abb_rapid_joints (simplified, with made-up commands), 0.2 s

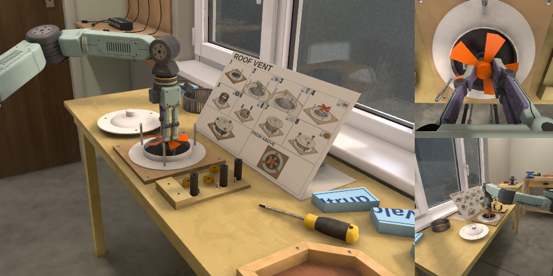R joints -47 106 88 96 74 90 -50, 748 -24 78, 0 0 -100, 1 -100 0, 30. Torso joints 581. Base. Camera 265 -1075 568, 47 79 -40, 86 -50 1
MoveAbsJ [-46.7,105.9,88.3,96.0,74.1,90.0,-50.1], v10, fine, tool0;
g_MoveTo 30.2;
Set_torso [580.5];
Set_base [0.0,0.0,0.0];

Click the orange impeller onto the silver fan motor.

MoveAbsJ [-46.7,105.9,88.3,96.0,74.0,90.0,-50.2], v10, fine, tool0;
g_MoveTo 40.2;
Set_base [0.0,-0.1,0.0];
